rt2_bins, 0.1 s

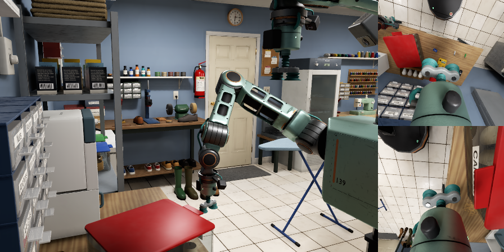R 452 -312 114, -1 0 -100, 95 32 -1, 40. L 456 53 567, 0 0 -100, 0 100 0, 40. Camera 863 556 583, -36 -92 -18, -93 36 0

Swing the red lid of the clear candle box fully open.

0 133 130 124 128 128 128 0 128 128 128 128 128 128 0
